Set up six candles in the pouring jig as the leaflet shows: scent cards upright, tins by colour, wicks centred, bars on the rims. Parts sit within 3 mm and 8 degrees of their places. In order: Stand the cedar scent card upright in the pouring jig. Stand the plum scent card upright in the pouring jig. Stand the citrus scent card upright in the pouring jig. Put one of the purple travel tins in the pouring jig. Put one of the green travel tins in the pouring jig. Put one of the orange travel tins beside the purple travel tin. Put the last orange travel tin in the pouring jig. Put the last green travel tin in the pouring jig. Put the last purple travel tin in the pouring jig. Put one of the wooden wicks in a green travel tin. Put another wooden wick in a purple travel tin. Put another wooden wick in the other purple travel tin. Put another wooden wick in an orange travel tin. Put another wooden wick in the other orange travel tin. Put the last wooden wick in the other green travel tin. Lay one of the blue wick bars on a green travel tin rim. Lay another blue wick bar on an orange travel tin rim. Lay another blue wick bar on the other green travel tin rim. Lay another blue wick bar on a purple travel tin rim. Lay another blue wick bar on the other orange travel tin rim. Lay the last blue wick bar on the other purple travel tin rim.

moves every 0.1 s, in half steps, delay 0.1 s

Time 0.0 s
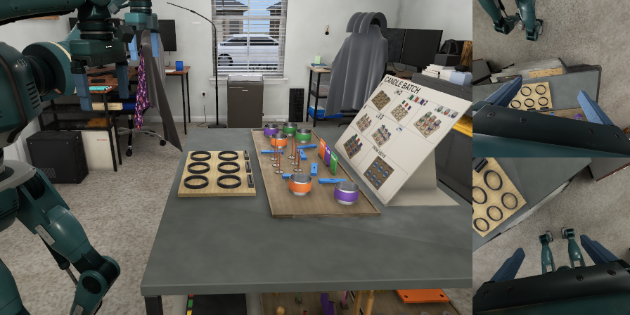C523 R431543426500600499467499405110e385500369 L429528522500600500532500595110e376493573

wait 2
L506500500499500498500
L513502499498498494500
L522504500495498491500
L531506503494498490500e501506504
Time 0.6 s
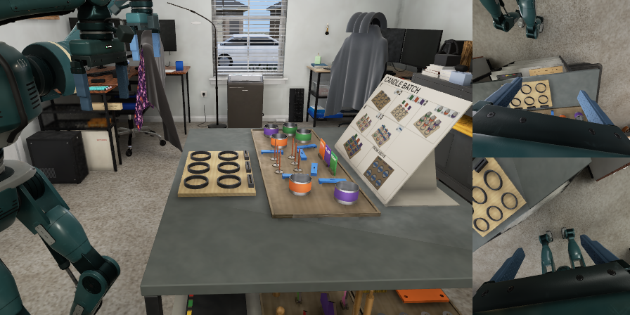C523 R431543426500600499467499405110e385500369 L431528522503600499531500595110e376494573

L542506503492496486500e501506504
L551504504491496482500e502508506
L560504507490494478500e503512507
L567504508490494474500e504514509
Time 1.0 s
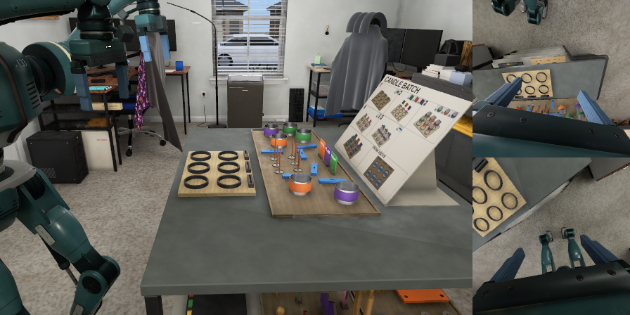C523 R431543426500600499467499405110e385500369 L440529522514599493529503596110e377495574

L575504512489494472500e504518509
L582500518490494468500e504520511
L588498524491494465500e504522511
L594496528492496462500e504520511
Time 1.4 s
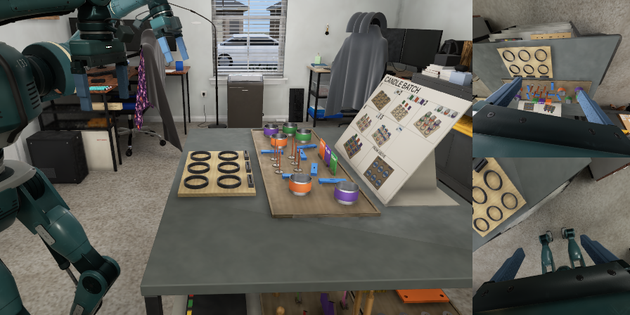C523 R431543426500600499467499405110e385500369 L457530525535593486525505597110e378499576

L598494533492496458500e507526512
L601490539494496455500e508528514
L601486545497496454500e507528512
L598484548501498452500e509530512
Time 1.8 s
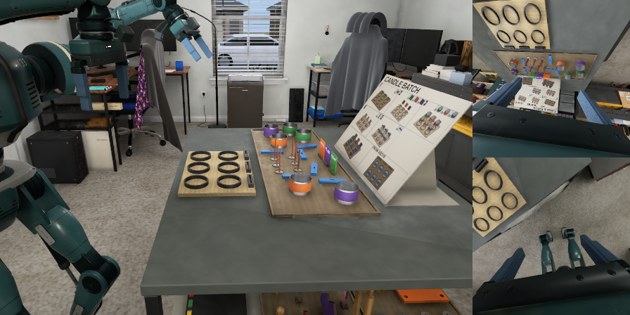C523 R431543427500600499468499405110e385500369 L478528533561577483524502597110e380504578

L595484551504500449500e507534512
L589482554506502448500e507534512
L580482553510504449500e509534512
L572482547515506449500e510534509
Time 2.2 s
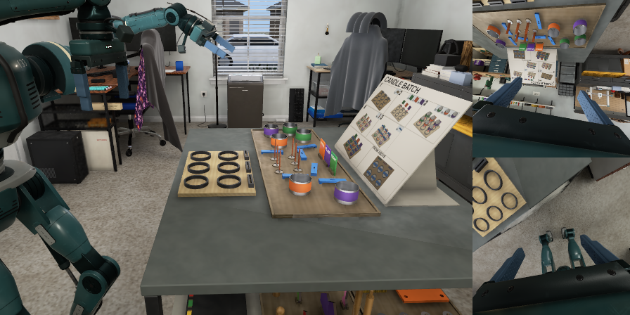C523 R431543426500600499467499405110e385500369 L497524544585551485523491597110e382510580

L563486540519508448500e510536509
L554488535523512448500e512538508
L542490525526516449500e509538507
L529496515532520449500e513542506
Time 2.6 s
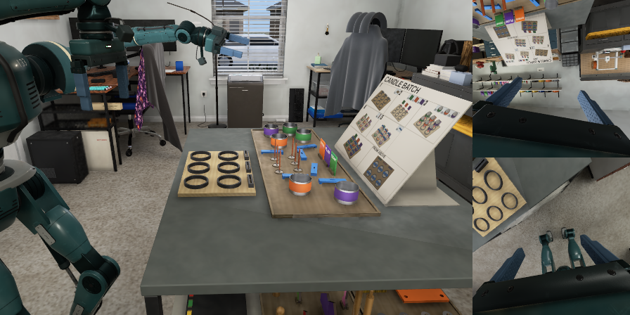C523 R431543426500600499468499405110e385500369 L510521553597519483523468592110e384518582

L516502502538524449500
L505504492546526448500e510544505
L495510481555528449500e514550503
L485516472562530450500e513544501
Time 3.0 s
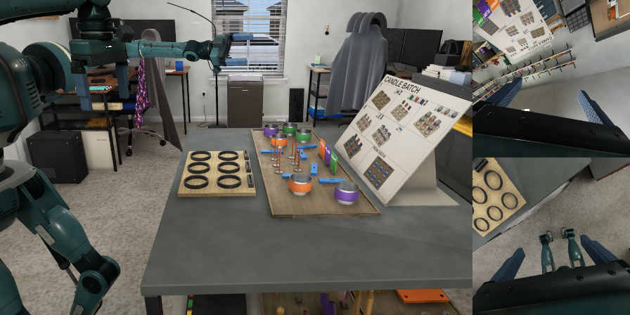C523 R431543426500600499467499405110e385500369 L513522553594490467519434573110e387526583

L478520466567530453500e513540501
L476526464570528454500e516532496
L477534464569526456500e519528495
L480546465570526460500
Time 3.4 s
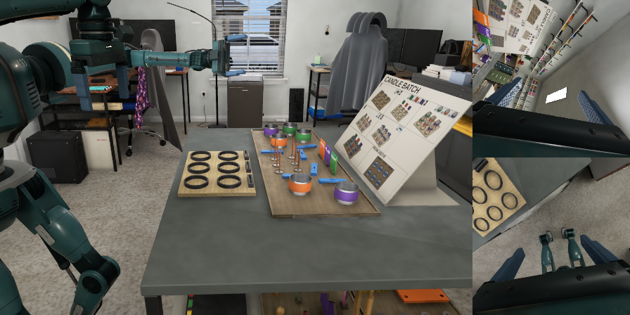C523 R431543426500600499467499405110e385500369 L508527546579483441501404528110e389534583

L480552465572528464500
Re501500502 L480562469573528468500e522518490
L480570476572528470500e524510491
L480578482577532472500e528508489
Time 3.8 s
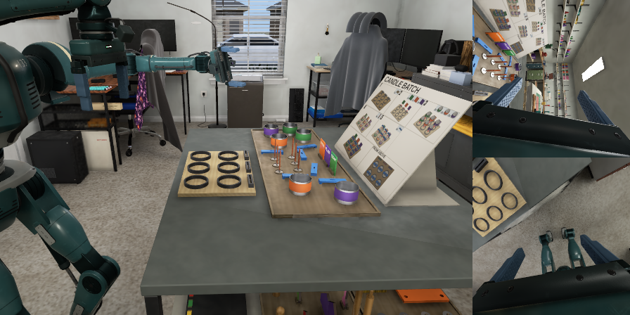C523 R431543426500600499467499405110e385500369 L504538540564500423477404481110e394540581

L484584491573532478500e529508487
L484580504569532484500e527502487
L483578513567532489500e529498487
L484570525565530492500e525496486
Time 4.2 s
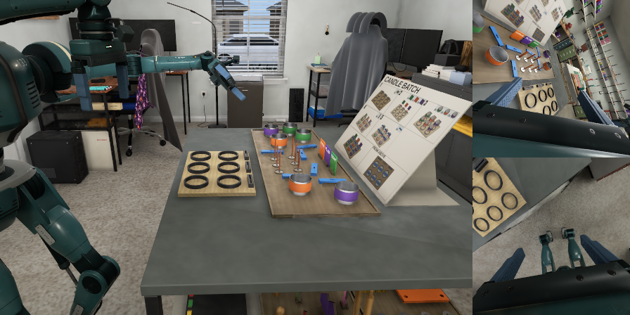C523 R431543426500600499467499405110e385500369 L500556539547535419454431444110e399541579

L486564535562530495500e525492486
L486556546560528500500e524488484
L484546553556524502500e523490487
L484538558553522505500e519488488
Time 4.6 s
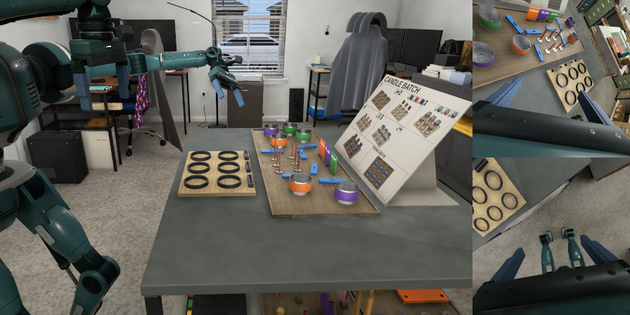C523 R431543426500600499467499405110e385500369 L497569547532568434439461431110e405539575

Re498498501 L483526562550520508500e518484487
L482514565547518510500e518484487
L480506565545516511500e515484488
L481500563541512512500e515480488
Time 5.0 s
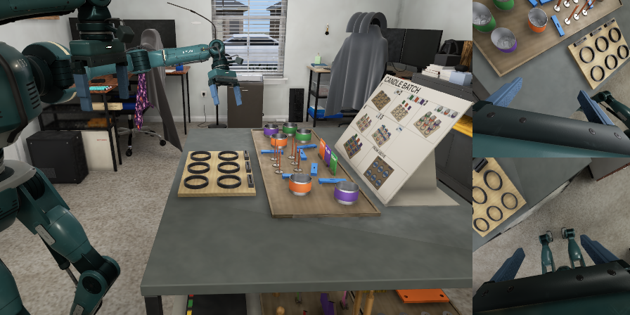C523 R431543426500600499467499405110e384500369 L493574560519589459430483430110e409536573

L482494560537510512500
L481488557532508511500
L481486550528506511500
L483484545523504510500
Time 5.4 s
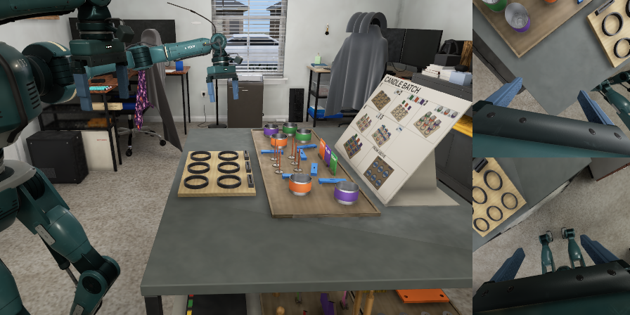C523 R431543426500600499467499405110e384500369 L489573573509598482426494433110e411533571

L485484538521504511500
L486484531518502508500
L489486526515502505500
L491490521510500505500
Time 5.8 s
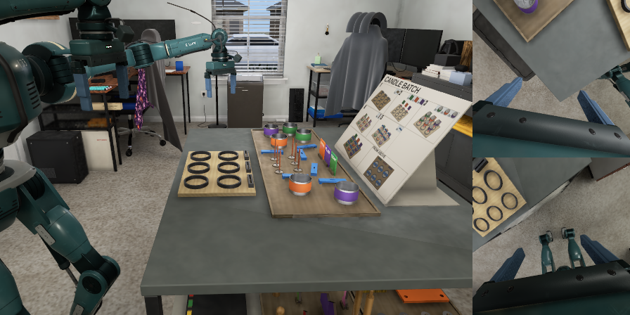C523 R431543426500600499467499405110e384500369 L485570580503600496425499434110e412531569

L494492513506500504500
L498496505503500503500
hold
hold
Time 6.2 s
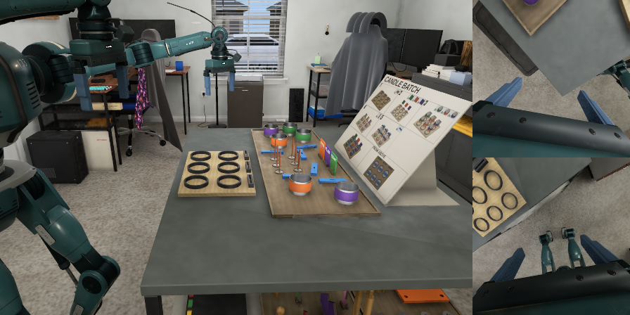C523 R431543426500600499467499405110e384500369 L484568583500600500425500434110e413530569

L500510500500500500460
L500522500500500500460
L500534500500500500460
L500538500500500500460
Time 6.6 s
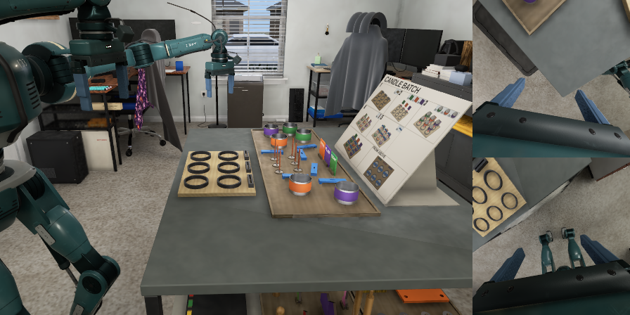C523 R431543426500600499467499405110e384500369 L484571583500600500425500434095e412531569

L500534500500500500460
L499526498500500500460
L499514498500500500460
L500504500500500500460
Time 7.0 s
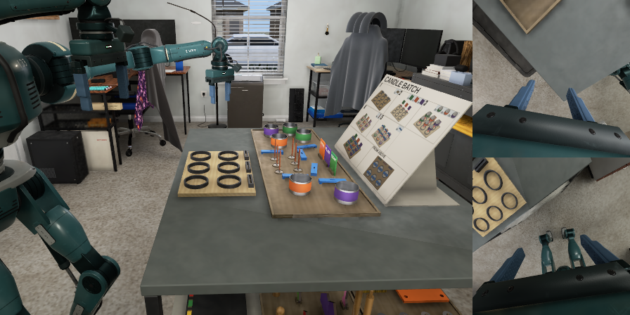C523 R431543426500600499467499405110e384500369 L484578583500600500425500434059e411533570

L501500502500500500463
hold
hold
hold
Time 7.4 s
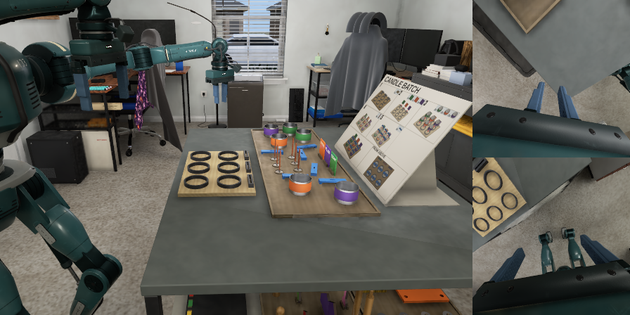C523 R431543426500600499467499405110e384500369 L484578583500600500425500434023e411533570

hold
B502503494
B505508482
B508513469
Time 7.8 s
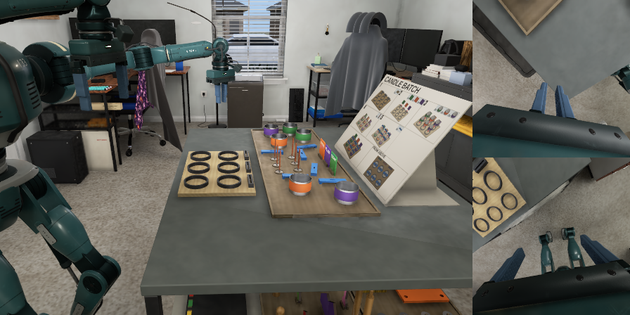C523 R431543426500600499466499406110e384500369 L486578582500600500424500435017e412533570

B511518457
B515522446
B518526437
B520529431
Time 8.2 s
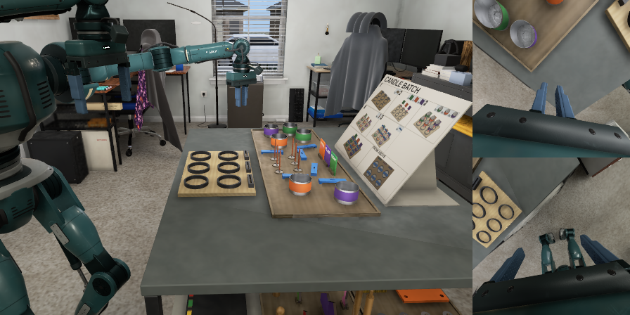C523 R433543418500600499454499411110e380500368 L509578565500600500416500446017e432533565

B521531425
L500500500 B522532422
B522532422
B522532423
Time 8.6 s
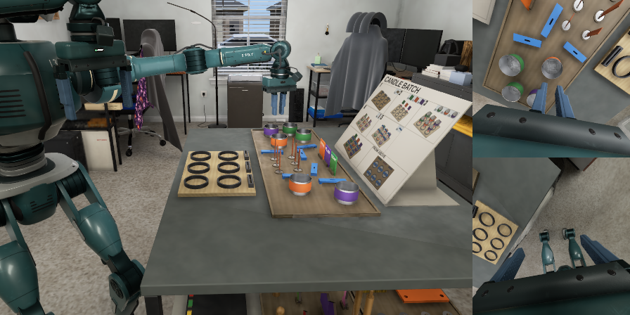C523 R435543406500600499435499424110e372500369 L541578532500600500406500466017e465533550

B520530428
B518527434
B516523442
B514520452
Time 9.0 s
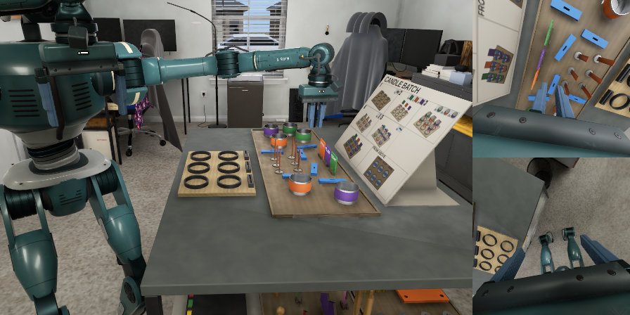C523 R434543394500600499421499439110e364500372 L564578495500600501401500486017e494533528

B510516463
B506511475
B503505488
hold
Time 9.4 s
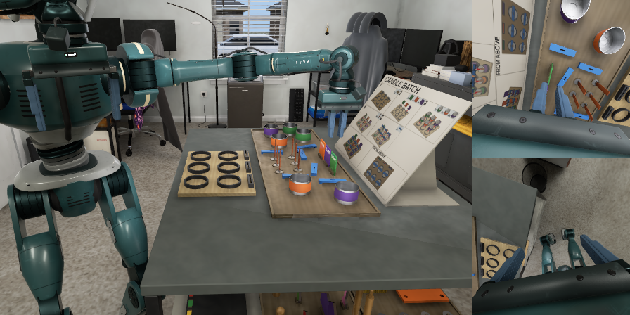C523 R432543389499600499415499447110e360500373 L572578477500600501400500496017e507533513

hold
hold
hold
hold
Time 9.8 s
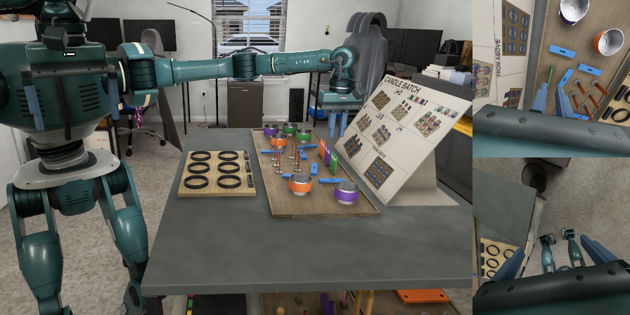C523 R432543389499600499415499447110e360500373 L572578476500600501400500496017e508533513

L501516502
L503532503
L503538503500498500500
L503534501
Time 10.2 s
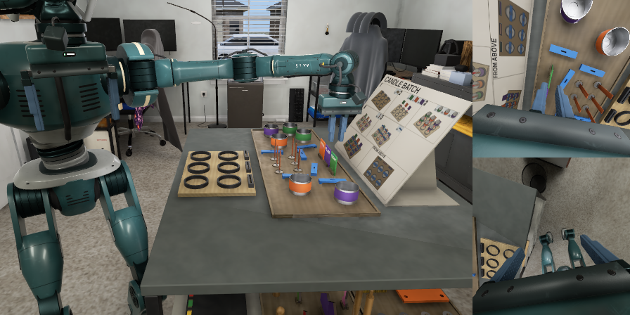C523 R432543389499600499415499447110e360500373 L573582477500600501400500496017e508534513

L501520502
hold
L500500500
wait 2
L500516500498500501500
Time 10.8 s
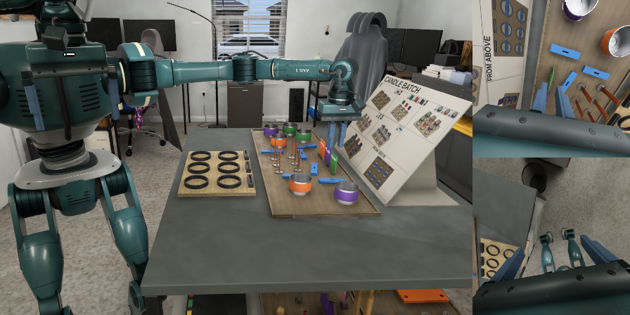C523 R432543389499600499415499447110e360500374 L573586477500600500400500495017e508535513

L500532500497500503500
L501548502
L502550499498500501500
L500542500
